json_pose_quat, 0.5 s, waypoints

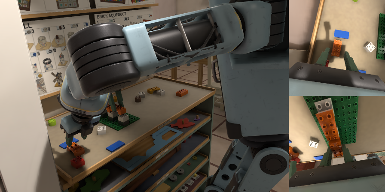R 469 -26 887, -26 18 -95, -45 -89 -5, 31. L 526 212 874, 44 -24 -87, -48 -88 0, 47. Base. Camera 106 815 1305, 26 -89 -38, -96 -26 -5
{"right": {"position": [0.469, -0.026, 0.887], "rotation": [0.059, -0.961, 0.224, 0.148], "gripper": 0.031}, "left": {"position": [0.526, 0.212, 0.874], "rotation": [0.064, 0.936, -0.240, 0.250], "gripper": 0.047}, "base": [0.000, 0.000, 0.000]}

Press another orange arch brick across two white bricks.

{"right": {"position": [0.475, -0.026, 0.880], "rotation": [0.058, -0.961, 0.225, 0.148], "gripper": 0.001}}
